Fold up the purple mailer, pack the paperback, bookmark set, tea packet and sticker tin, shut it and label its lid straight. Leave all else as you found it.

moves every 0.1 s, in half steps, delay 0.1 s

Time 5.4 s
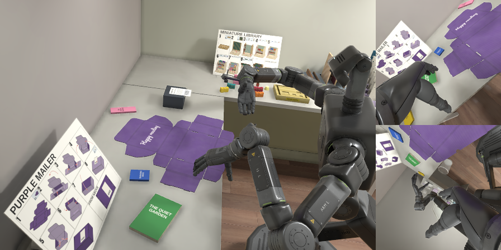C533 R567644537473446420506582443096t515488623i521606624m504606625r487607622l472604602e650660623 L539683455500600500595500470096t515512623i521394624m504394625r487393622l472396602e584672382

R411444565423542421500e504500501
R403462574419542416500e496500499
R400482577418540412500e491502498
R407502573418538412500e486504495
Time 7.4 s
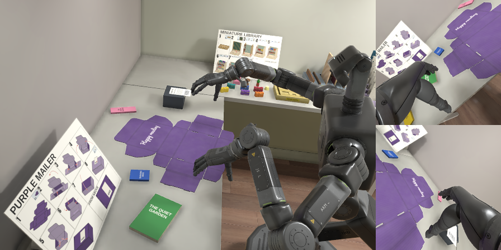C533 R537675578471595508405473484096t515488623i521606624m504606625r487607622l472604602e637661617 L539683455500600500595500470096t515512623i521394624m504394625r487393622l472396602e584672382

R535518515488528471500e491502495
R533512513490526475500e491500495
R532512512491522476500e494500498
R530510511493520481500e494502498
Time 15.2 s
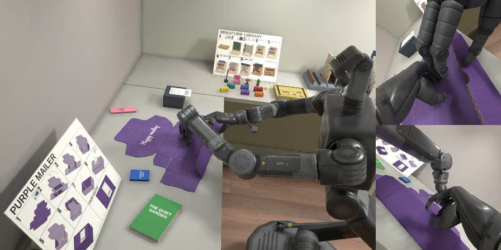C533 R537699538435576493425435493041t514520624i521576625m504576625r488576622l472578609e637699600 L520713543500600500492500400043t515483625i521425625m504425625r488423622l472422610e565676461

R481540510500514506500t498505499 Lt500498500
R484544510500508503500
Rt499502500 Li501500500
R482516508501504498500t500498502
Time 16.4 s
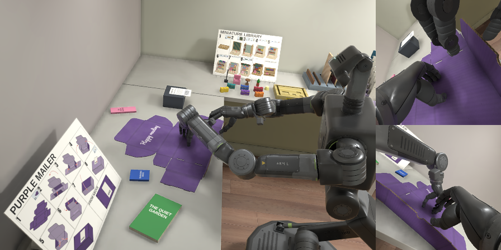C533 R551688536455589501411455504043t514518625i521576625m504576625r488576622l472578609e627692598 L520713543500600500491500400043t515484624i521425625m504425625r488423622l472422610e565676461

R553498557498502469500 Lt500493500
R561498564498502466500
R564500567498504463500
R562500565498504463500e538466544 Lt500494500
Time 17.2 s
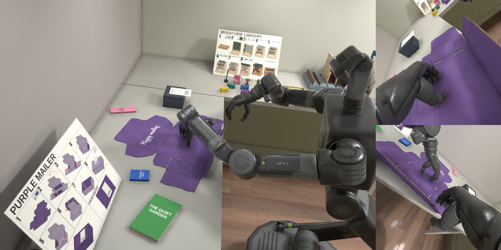C533 R576689561498600500400498509043t515518624i521576625m504576625r488576622l472578609e642681614 L520713543500600500492500400043t515483624i521425625m504425625r488423622l472422610e565676462

R515500516
R503500503501500496500 L501512493t500495499
R500500497 L501494493
L508482488500502500500
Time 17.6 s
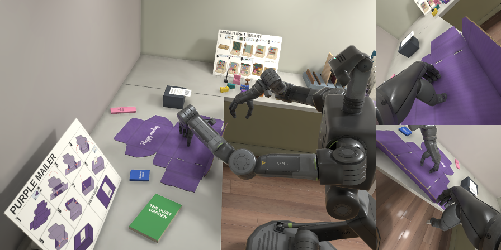C533 R579689565505600499401505509043t515518624i521576625m504576625r488576622l472578609e644679616 L520713542500600500492500400042t515481624i521425625m504425625r488423622l472422610e565676461

L520476477502504501500t500502501i500500501
L540480458502510501500t500503501e493520444
L557492438501516498500i500499500m500499500e497532425
L565500432500518497500
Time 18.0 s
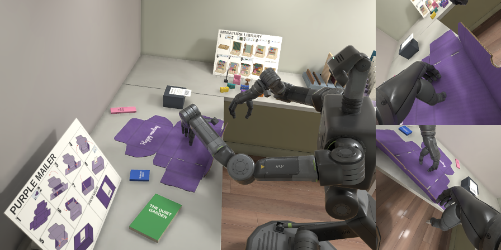C533 R579689565505600499401505509043t515518624i521576625m504576625r488576622l472578609e643679616 L525710537499600500487500401042t515482624i521425626m504425625r488423622l472422610e564680450

L560502438498516499500
L542500455500512500500
L523500477
hold
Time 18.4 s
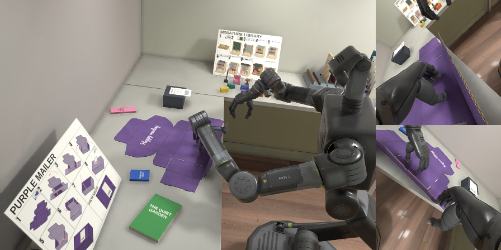C533 R579689564505600499401505509043t515518624i521576625m504576625r488576622l472578609e643679616 L536710526499600500477500403042t515482624i521424625m504424625r488423622l472422610e565685440

hold
hold
hold
hold
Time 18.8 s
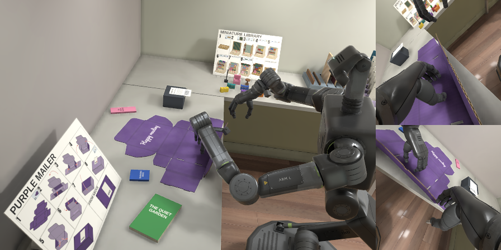C533 R579689565505600499401505509043t515518624i521576625m504576625r488576622l472578609e643679616 L536710526500600500477500403042t515482624i521424625m504424625r488423622l472422610e565685440

L501498496
R503500497
hold
L501498498
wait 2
Rt500494500i500506500m500505500r500506500l500506500 L524504491
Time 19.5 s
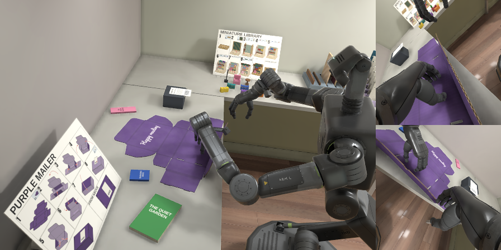C533 R579689564505600499401505509043t515518624i521576625m504576625r488576622l472578609e644679616 L536710526500600500477500403042t515482624i521424625m504424625r488423622l472422610e565685440

R501502498t500492500i500508500m500508500r500508500l500507500 L540512485
R505526497501500508500l500507500 L536524486
R508552497502500515500 L518530492
R508566499501500520500 L507524498
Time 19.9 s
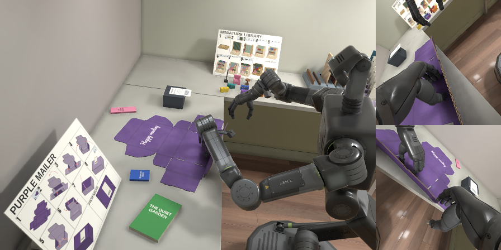C533 R579693564502600500400502509058t514511624i521583625m504584625r488584622l472586610e649682616 L541713524499600500477500403043t515482624i521424625m504424625r488423622l472422610e567689436

R499564504501500520500
R471542515
R445520523 Lt502499500
R428504522
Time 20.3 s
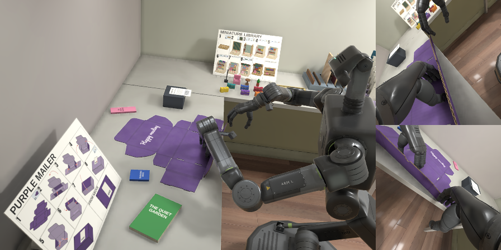C533 R576703566491600500401491509058t514510624i521584625m504583625r488584622l472587610e655686616 L542713524499600500477500403043t514483624i521425625m504424625r488423622l472422610e567689436

R423508515
R426508491500504497500 Lt503498501i500498501
R434498466500510500500
R456496441500512500500
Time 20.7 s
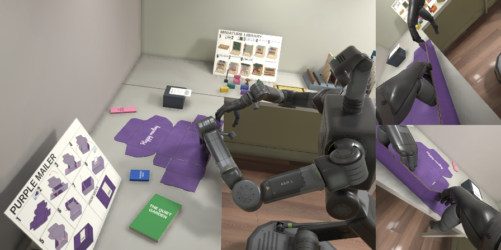C533 R561704567492600500401492511058t514510624i521583625m504584625r488584622l472587610e643689611 L542713524499600500477500403043t514483624i521426625m504424625r488423622l472422610e567689436

R475496428500514500500
R487496427500514500500 Lt503498500
R490496435502512501500i501501500e446506458 Li499497500
R493496459 Lt503497500
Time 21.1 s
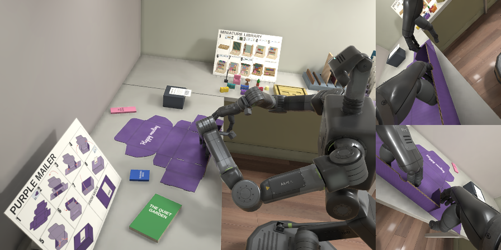C533 R556704554492600501403492521059t514510624i521583625m504584625r488584622l472587610e630692601 L542713524499600500477500403043t514483625i521425625m504424625r488423622l472422610e567689436

R499498483500502500500 Lt504497500
hold
hold
hold
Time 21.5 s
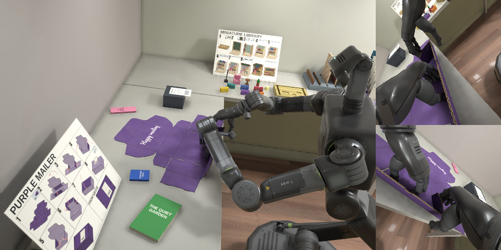C533 R556704550492600501403491523059t515510624i521584625m504584625r488584622l472587610e629692600 L542713524499600500477500403044t514482624i521423625m504424625r488423622l472422610e567689436

Li500499501
hold
R500498503 Lt504497500
hold
Li501499500
Ri499499500
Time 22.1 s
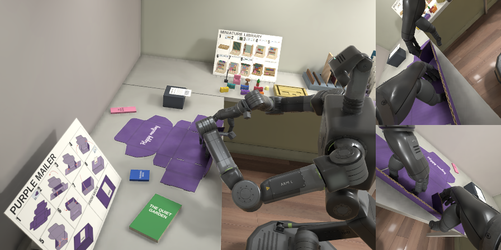C533 R556704551492600501403491523059t515510624i521584625m504584625r488584622l472587610e629692600 L541713524499600501477501403044t515483624i521424626m504424625r488423622l472422610e567689436

Lt504497500
hold
Rt500501500m500499500r500499500
R498498496t500505500i501500500m500495500r500495500l500496500 Li500500501
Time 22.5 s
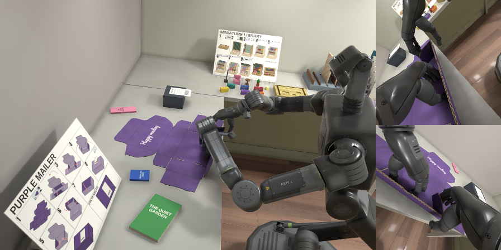C533 R556704551492600501403491523059t515510624i520584625m504584625r488584622l472587610e629692600 L541713524499600501477500403044t515482624i521423625m504424625r488423622l472422610e567689436

R497496492
R495496488t500505500m500495500r500495500 Li500501500
R494494489t500504500m500495500r500495500l500497499 Lt504496500
R497496492t500504500m500495500r500495500l500497500
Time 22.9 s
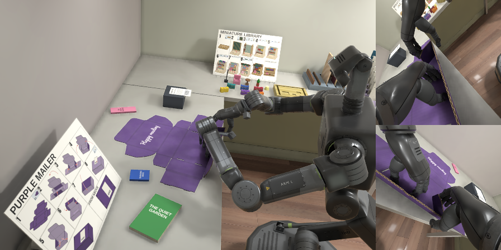C533 R555703549492600501403491523051t515515624i521584625m504578625r488579622l472582610e627692599 L541713524499600501477501403043t515483624i521424626m504424625r488423622l472422610e567689436

Rt500504500m500495500r500495500l500496500
R501498498t500504500m500495500r500495500l500495500
Rt500504500m500495500r500495500
Rt500504500m500495500r500495500l500496500
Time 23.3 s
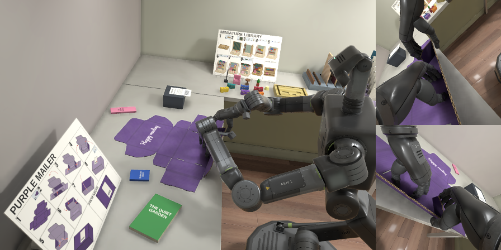C533 R554703549492600501403491523043t515520624i521584625m504572625r488572622l472577609e627692598 L541713524499600501477500403043t515482624i521424625m504424625r488423622l472422610e567689436

Rt500504500m500495500r500495500l500495500
Rt500504500m500495500r500495500l500495500
Rt500499500m500495500r500495500l500495500
Rm500495500r500495500l500495500 Lt503496500i500502500
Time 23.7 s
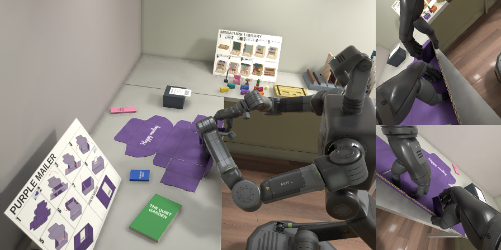C533 R554703549492600501403491523037t515523625i521584625m504566625r488566622l472571609e627692598 L541713524499600501477500403043t515482624i521424625m504424625r488423622l472422610e567689436

Rm500495500r500495500l500495500
Rt500503500i500499500m500499500r500503500l500502500 Lt503496501
Rt501512498i500494500m500498499r500507500
Rt501516497i500492500m500498498
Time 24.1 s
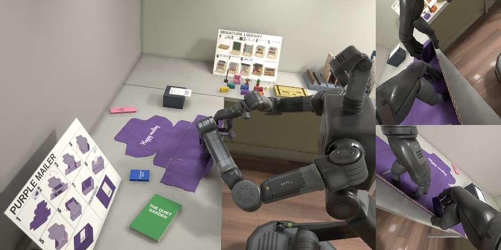C533 R554703549491600501403491523037t515521625i521584625m504563626r488564622l472568609e627692598 L541713524499600500477500403043t515482625i521424625m504424625r488423622l472422610e567689436

Rt501513497m500496498
Rt501510498i500494499m500493498r500498500l501497500
Rm500492498r500496500 Lt503496499
Ri500497500l500496500
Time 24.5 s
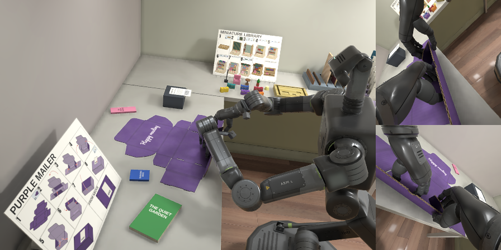C533 R555703549492600501403491523020t515532623i521575625m504560625r488567622l472569609e627692598 L541713524499600500477499403043t515482625i521424625m504424625r488423622l472422610e566688437

Rt501506499i500497500m500494499r500497500l500497500
Rt501507499r500498500 Lt503496500
Rt501508499i500497500m501495499r500498500l500498500
Rt501508498m501494498r500497500l500498500
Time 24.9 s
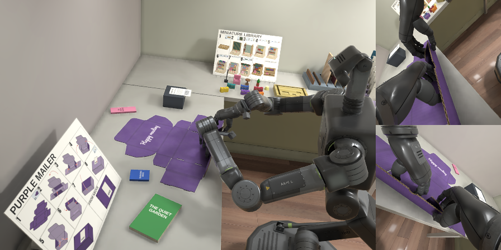C533 R555703549492600501403491523015t515534623i521572625m504556625r488563622l473565609e627692598 L541713524499600500477500403043t515482624i521425625m504424625r488423622l472422610e567689436

Rt501508498i500497500m501493498r500497500l500497500 Li499501501
Rr500497500l500497500
Rt501507498i500498499m500494498
Rt502507498i500498499r500498500l500498500
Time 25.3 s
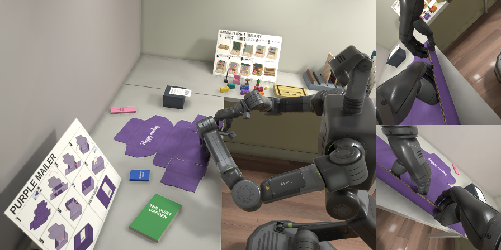C533 R554703549492600501403491523009t514536623i521568625m505553625r488560622l472562609e627692598 L542713524499600501477501403043t515483625i521425626m504424625r488423622l472422610e567689436

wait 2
Li500499499
Rm500494497 Lt504495499
hold
Rt502508498 Li501500500
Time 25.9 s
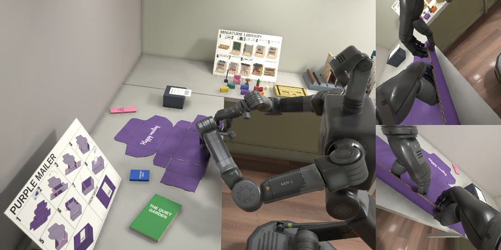C533 R554703549492600501403491523008t514537623i521567624m504553625r488558622l472560609e627692598 L541713524499600500477500403043t515482624i521424625m504424625r488423622l472422610e567689436

Rt502509498 Lt504496500
Rt502512497i500497500m501493497
Rt503515495i500496499m501492496
Rt502512496m500493497 Li500501501
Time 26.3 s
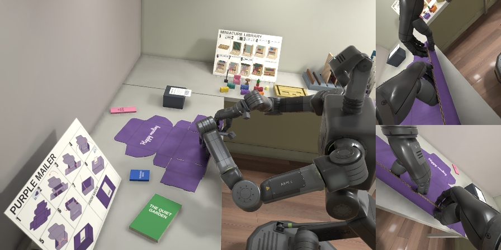C533 R554703549492600501403491523006t515538623i521564624m505554625r488558622l472560609e627692598 L541713524499600500477500403043t515482624i521424625m504424625r488423622l472422610e567689436

R500498503t501503499i500501500m500497499
R499496507t500498500i500504501m500500499r500501500l500501500
R499494510t500497500i500505501m500501499r500502500l500502500
R501492511t499498500i500504501m500502500r500503500l500503500
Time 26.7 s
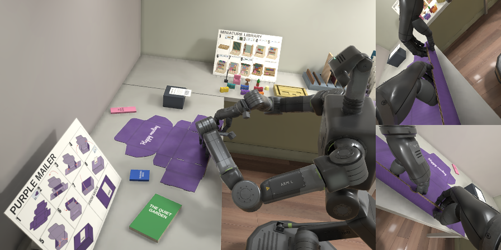C533 R554703550492600501403492523011t515535624i521567624m504556625r488559622l472561609e627691599 L541713524499600501477501403043t515482624i521424626m504424625r488423622l472422610e567689436

R501488511t499498499i500504500m500501499r500503500l500503500
R499482513t499494499i500507500m500506499r500507500l500507500 L505516497
R500470516t499486500i500513501m500515500r500509500l500510500 L505502497
R500460518t500484500i500515501m500518500r500513500l500511500 L501486498t503496500
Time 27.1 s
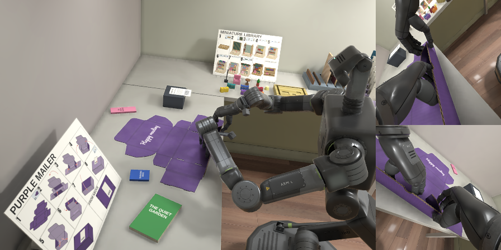C533 R554699553492600501403492523028t514526623i521576625m504563625r488566622l472569609e627690600 L542713524500600501477501403041t517480624i521424626m504424625r488423622l472422610e567689436

R501452520t500485500m500513500l500510500 L486478501498496499500t500499500
R500454521t501494500i500504500m500506500 L465478507500490500500t497503501
R490462526500492506500t500501501i500499500 L438488510500484500500t497504500
R479474530501484511500t500504501i500497500 L415494516500480500500t498503500
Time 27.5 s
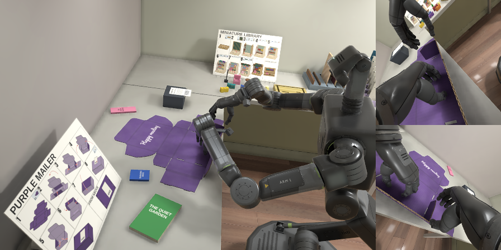C533 R553691557490600501403490521051t515514624i521586625m504576625r488576622l472578609e627685603 L535710525500600500483500401041t516481625i521425626m504424625r488423622l472422610e565685439

R467484535500478518500i500496500 L402498518500476500500
R461492538498474520500i500496500 L400500516500474503500
R459494538499470523500i500496500 L405498515500476503500
R459494538499470523500i500496500 L412498516500478503500
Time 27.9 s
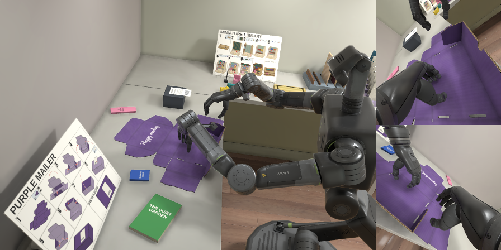C533 R544688565477597498403477503046t515518625i521581625m504576625r488576622l472579609e634685607 L514710529501600500500500400042t515482624i521425626m504424625r488423622l472422610e563678449

R459496538499470523500i500496500 L437506511500484503500
R459496538500470524500i500496500 L463516505500490503500
R458496535499470526500 L484524500
R457498537499472523500 L496528499
